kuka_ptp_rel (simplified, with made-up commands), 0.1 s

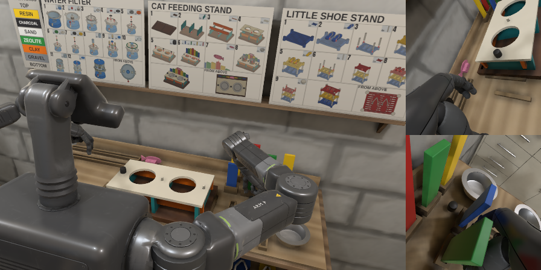R joints 93 41 -89 82 62 -103 133, 582 -316 831, 10 15 -98, -4 -99 -15, 31, tips 15 24 124, 23 70 125, 6 70 125, -10 40 66, -22 39 60. L joints 104 78 -84 110 104 -65 -15, 460 313 950, 0 0 -100, -69 72 0, 70, tips 15 -4 125, 23 -89 126, 6 -90 126, -10 -40 66, -22 -39 60. Torso joints 202. Base. Camera -284 -342 1510, 86 22 -47, 26 -96 3

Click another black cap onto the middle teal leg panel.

R: PTP_REL {A1 -0.25, A2 -0.17, A3 -0.05, A4 -0.28, A5 -0.16, A6 0.26, A7 0.01}
R: GRIP(25.4)
R: SET_thumb({thumb_x -0.2, thumb_y 4.9, thumb_z 0.0})
R: SET_index({index_x 0.0, index_y -5.1, index_z 0.0})
R: SET_middle({middle_x 0.0, middle_y -3.6, middle_z 0.8})
L: GRIP(70.3)
